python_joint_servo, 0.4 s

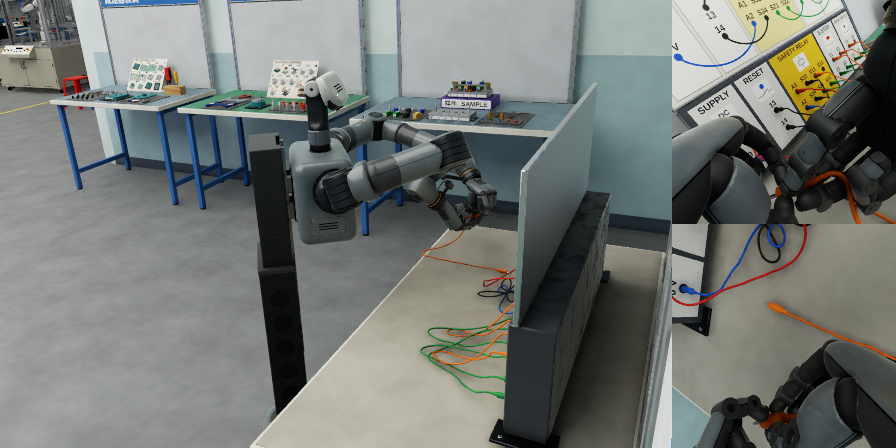R joints 106 35 -101 111 -129 68 77, 539 44 146, 91 38 -17, 0 -42 -91, 1, tips 17 35 123, 24 58 125, 6 48 123, -13 40 62. L joints 73 68 -75 106 130 -31 -40, 564 42 139, 0 -37 -93, -32 88 -35, 1, tips 18 -33 107, 25 -55 109, 6 -45 64, -14 -43 57. Torso joints 659. Base. Camera -91 -1742 921, 9 92 -39, 99 -12 -6
right.servo_j([1.852, 0.615, -1.766, 1.930, -2.253, 1.195, 1.344])
right.gripper.move(0.001)
right.move_thumb(0.017, 0.035, 0.123)
right.move_index(0.024, 0.058, 0.125)
right.move_middle(0.006, 0.048, 0.123)
right.move_ring(-0.013, 0.040, 0.062)
left.servo_j([1.276, 1.181, -1.314, 1.858, 2.268, -0.544, -0.697])
left.gripper.move(0.001)
left.move_thumb(0.018, -0.033, 0.107)
left.move_index(0.025, -0.055, 0.109)
left.move_middle(0.006, -0.045, 0.064)
left.move_ring(-0.014, -0.043, 0.057)
torso.move(0.659)
base.move(0.000, 0.000, 0.000)

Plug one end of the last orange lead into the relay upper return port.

right.servo_j([1.852, 0.616, -1.766, 1.930, -2.253, 1.194, 1.343])
right.gripper.move(0.000)
right.move_thumb(0.020, 0.058, 0.114)
right.move_index(0.023, 0.042, 0.119)
right.move_middle(0.006, 0.038, 0.118)
right.move_ring(-0.013, 0.041, 0.057)
left.servo_j([1.275, 1.181, -1.314, 1.859, 2.268, -0.543, -0.697])
left.gripper.move(0.000)
left.move_thumb(0.018, -0.032, 0.107)
left.move_index(0.025, -0.056, 0.109)
left.move_ring(-0.013, -0.043, 0.057)
